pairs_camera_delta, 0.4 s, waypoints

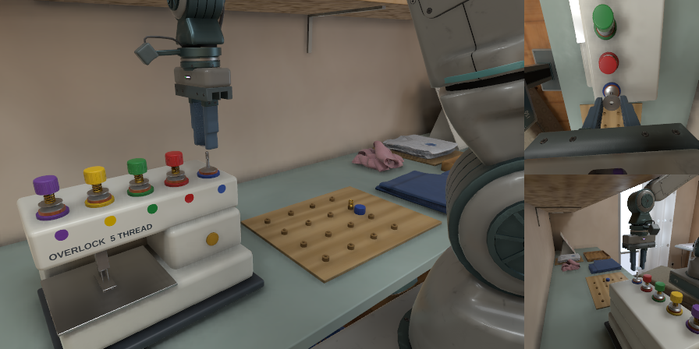R -98 -60 613, 1 94 34, -62 -26 74, 29. Base. Camera 418, -2 -94 -34

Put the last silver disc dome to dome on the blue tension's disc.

position x=+1 y=+14 z=+5 rotation rx=+0.1 ry=+0.2 rz=-0.2 grip=-9 | base forward=+0 left=+0 turn_left=+0.0
